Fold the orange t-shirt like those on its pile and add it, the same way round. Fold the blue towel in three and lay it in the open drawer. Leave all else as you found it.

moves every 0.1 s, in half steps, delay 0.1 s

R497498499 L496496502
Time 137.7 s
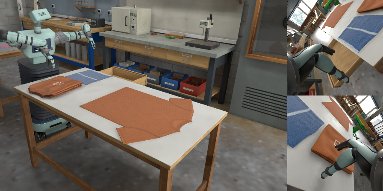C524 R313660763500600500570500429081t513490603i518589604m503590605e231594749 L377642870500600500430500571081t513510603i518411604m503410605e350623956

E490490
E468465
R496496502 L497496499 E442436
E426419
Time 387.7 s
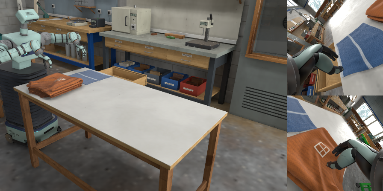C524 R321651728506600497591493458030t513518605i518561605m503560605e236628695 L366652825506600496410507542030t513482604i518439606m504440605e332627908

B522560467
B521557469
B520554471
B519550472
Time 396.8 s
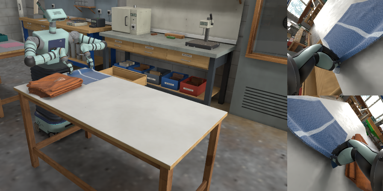C524 R344683787496600503578505438000t515538602i518549605m504545604e276645746 L381683831496600503422495563000t515464602i518452605m506452605e401643910

R510482493505500506500 L508482491506500508500
R513476488507500510500 L513478488509500508500
R516474485511500512500 L516474485510500510500
R518476484511500512500 L518474484510500513500
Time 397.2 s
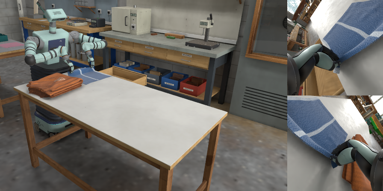C524 R347679785490599508577513438000t515538602i518549605m504545604e278642745 L383679829490599509423487562000t515464602i518452605m506452605e402640908

R518482484508500511500 L518480484510500513500
R516486485508500511500 L518486487508500511500
R518490487510500510500 L518492487510500510500
R518494487510500510500 L518496484510500510500
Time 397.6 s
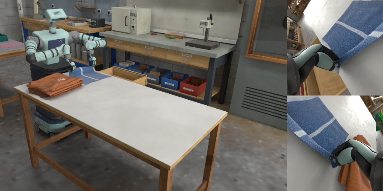C524 R351676782480597516576525440000t515538602i518549605m504545604e281638745 L387676826480597516425475561000t515464602i518452605m506452605e403636905

R518498484508500511500 L518498484507500510500
R520500483507500510500 L518498484507500510500
R518498484507500510500 L519498486507500510500
R518498484507500510500 L519498486507500510500i498524487
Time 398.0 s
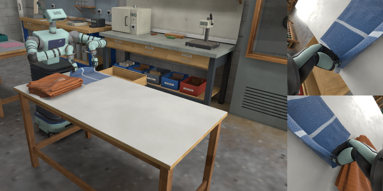C524 R355676778472594522573535442000t515538602i518549605m504545604e284637746 L392676822472593522427465559000t515464603i518452605m506453604e403635900

R516500485506500508500 L516498485507500510500
R516500488508500507500 L515500486506500508500
R513502488508500507500 L513502488508500507500
R513506488506500508500 L514506489508500507500
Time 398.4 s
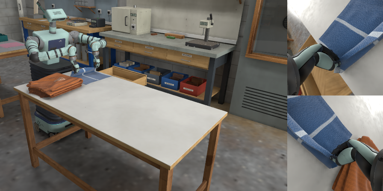C524 R359676775466590528570544444000t515538602i518549605m504545604e288637748 L396676819466590527430456557000t515465603i518452605m506453604e402635896

R514510489506500508500 L514510489505498506500
R514514489505502506500 L514514489505500506500
R514516489505500506500 L513516488505500506500
R512518489505500506500 L512518489506500505500
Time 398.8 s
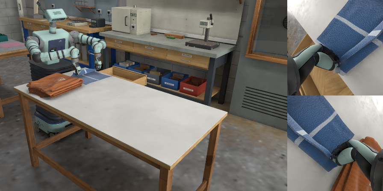C524 R362679772460586532567551446000t515538602i518549605m504545604e292637750 L399679817460586532433449554000t515465603i518453605m506453604e401636891

R508516491504500505500 L508518491506500505500
R505514494504500505500 L508514494504500505500
R505510496 L505508496t503470481
R503506498501500502500 L502504499501500502500
